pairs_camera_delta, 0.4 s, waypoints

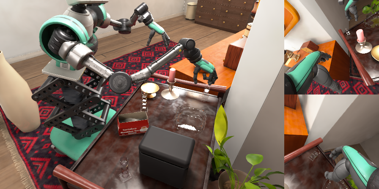R 300 -64 925, 1 81 58, 100 4 -9, 50, tips 14 14 125, 23 79 125, 6 79 125, -10 40 66, -22 39 59. L 93 -303 1148, 0 80 60, -98 -13 17, 96, tips 15 12 123, 21 -106 124, 4 -106 125, -13 -107 122, -28 -104 102. Camera 1333, 0 -80 -60

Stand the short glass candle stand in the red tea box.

R: position x=+60 y=+3 z=+47 rotation rx=-0.2 ry=+0.0 rz=-0.1 grip=+1 thumb thumb_x=+0 thumb_y=+0 thumb_z=+0 index index_x=+0 index_y=+0 index_z=+0 middle middle_x=+0 middle_y=+0 middle_z=+0 ring ring_x=+0 ring_y=+0 ring_z=+0 little little_x=+0 little_y=+0 little_z=+0 | L: position x=+1 y=+1 z=+1 rotation rx=+0.1 ry=+0.1 rz=-0.1
